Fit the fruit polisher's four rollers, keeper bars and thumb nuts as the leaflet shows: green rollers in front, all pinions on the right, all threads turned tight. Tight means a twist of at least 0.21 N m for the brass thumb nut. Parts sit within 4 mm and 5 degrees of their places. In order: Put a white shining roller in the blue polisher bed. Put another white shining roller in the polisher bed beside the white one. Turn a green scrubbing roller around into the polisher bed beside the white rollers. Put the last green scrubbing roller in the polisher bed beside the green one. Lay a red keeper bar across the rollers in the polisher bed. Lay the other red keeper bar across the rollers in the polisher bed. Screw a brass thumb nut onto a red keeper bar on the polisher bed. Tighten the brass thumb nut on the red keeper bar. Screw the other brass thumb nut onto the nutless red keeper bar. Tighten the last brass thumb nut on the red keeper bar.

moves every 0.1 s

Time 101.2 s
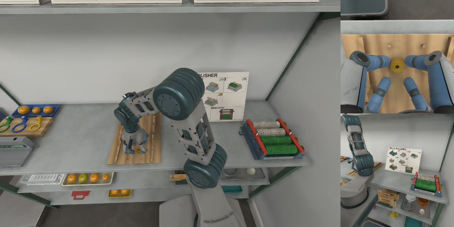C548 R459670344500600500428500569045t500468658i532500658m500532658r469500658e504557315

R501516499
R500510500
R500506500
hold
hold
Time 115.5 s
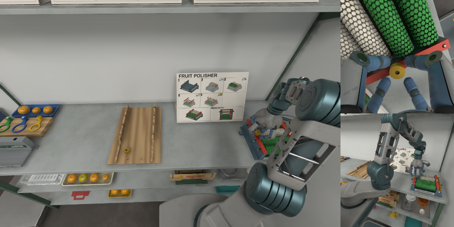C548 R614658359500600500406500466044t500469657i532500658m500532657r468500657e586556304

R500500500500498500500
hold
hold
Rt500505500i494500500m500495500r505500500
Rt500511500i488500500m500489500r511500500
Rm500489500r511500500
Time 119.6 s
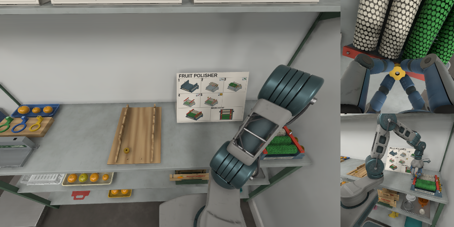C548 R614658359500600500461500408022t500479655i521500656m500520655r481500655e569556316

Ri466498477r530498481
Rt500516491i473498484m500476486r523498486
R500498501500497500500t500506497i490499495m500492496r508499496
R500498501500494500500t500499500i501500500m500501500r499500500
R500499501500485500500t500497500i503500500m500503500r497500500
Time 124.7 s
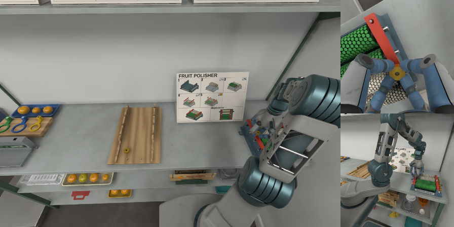C548 R614658359500600500474500597022t500479656i521500656m500520656r480500656e582555307

R499498500500559500500
R499498500500559500500
R499499500500559501500
R499499500500559501500
R499499500500559500500
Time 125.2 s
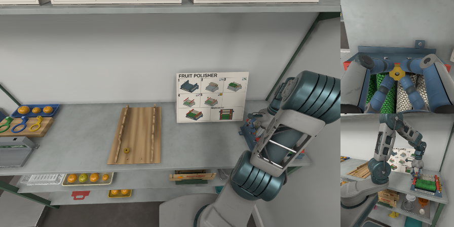C548 R614658359500600500574500567022t500479656i521500656m500520656r480500656e578555309

R499498500500559500500
R499498500501559500500
R499499500501559500500
R499498500500559500500
R499498500500559501500
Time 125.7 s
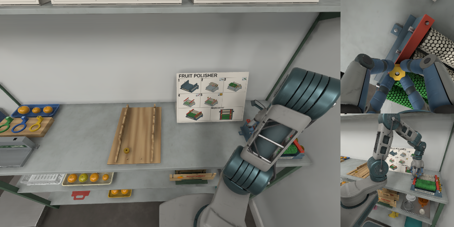C548 R614658359500600500594500466022t500479655i521500656m500520656r480500656e574555312

R499499501500558500500
R499498501500558500500
R499498500501559500500
R499499500501559500500t500520488i466499477r533499477
R500499500500559500500i466499477r533499477
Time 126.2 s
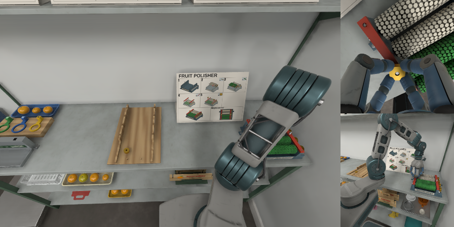C548 R614658359500600501513501401022t500479655i521500656m500520656r480500656e571555315

R500498501500555500500i466499478r533499478
R500498500500535500500t500521488i466499477r533499477
R500498500500513500500i465499476r533499477
Ri465499476r533499477
Ri465499477m501468478r533499477
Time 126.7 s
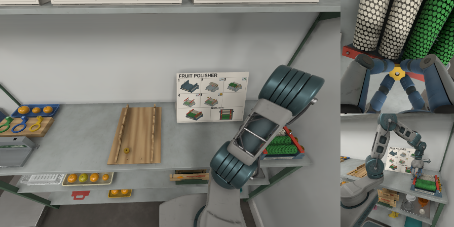C548 R614658359500600500461500408022t500479655i521500656m500520656r480500656e569556316

Ri465499477r533499477
Ri465499476r533499477
Ri465498476m501468478r533499477
R500497500i465498476m501468478r534498477
Ri465498477r534498477
Ri465498477r534498477
Ri465498477r534498477
Ri465498476m501468478r534498476
R500497500500499499500t500511495i481499490m500483491r518499490
R500497500500497499500t500499500i500500501m500499500r500500501
R500497500500491500500t500498500i502500500m500502500r498500500e503498496
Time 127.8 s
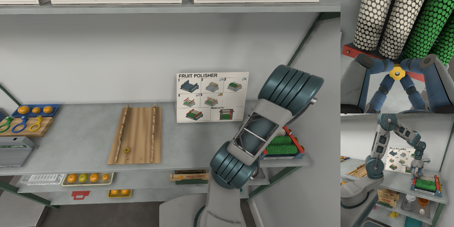C548 R614658359500600500465500406025t500478656i522500657m500521656r479500657e569556316

R500497500500481500500t500496500i504500500m500504500r496500500
R500499500500467500500t500493500i507500499m500507499r492500499
R499500500500453500500t500492501i508500500m500509500r491500500
R500500500500444500500m500507501
R501500499500442500500t500497501r496500501
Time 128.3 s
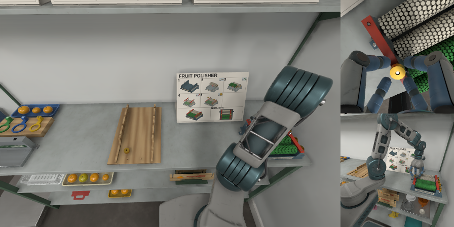C548 R614658359501600500540500408042t500470657i530500657m500531657r469500657e571555314

R500501499500441500500t500499501
R499500500500441500500
R500500500500441500500
R500500500500441500500
R500500500499441500500
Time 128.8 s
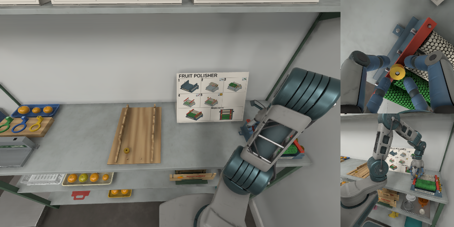C548 R614658359500600501600500493044t500469657i531500657m500531657r468500657e575555312

R500500500499441500500
R500500500500441500500e510500492
R500500500500442500500
R501500499500442500500
R500500500500441500500
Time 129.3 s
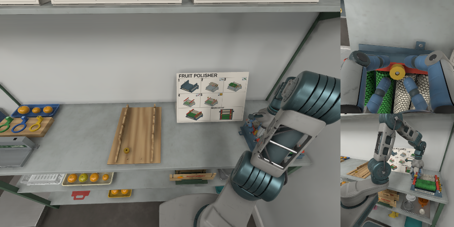C548 R614658359500600500553500585044t500469657i531500657m500531657r468500657e579555309

R500500500500441500500
R500499500500441500500
R500499501500441500500
R500500501500441499500
R500500500500441499500
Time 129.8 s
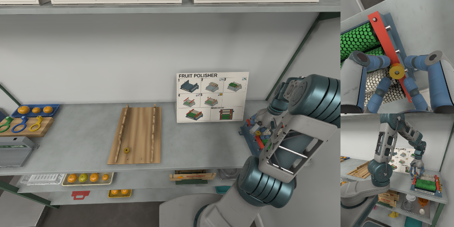C548 R614658359500600500449500586044t500469657i531500657m500531657r468500657e582555306

R500500499500441500500
R500500499500442500500
R500500500500442500500
R499500501500441499500
R499500500500441499500
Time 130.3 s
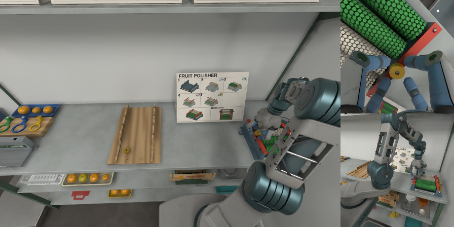C548 R614658359500600500400500494044t500469657i531500657m500531657r468500657e585556304

R500500500500454500500
R501499500500477500500
R500500500
hold
hold
hold
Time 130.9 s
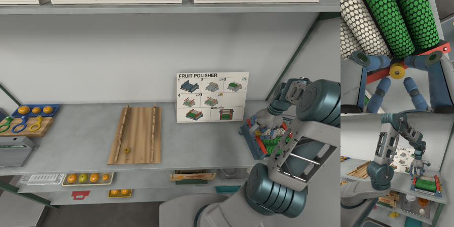C548 R614658359500600500407500464044t500469657i531500657m500531657r468500657e586556303

hold
R500501500
hold
R500501500
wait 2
Rt500506500i495500500m500495500r505500500
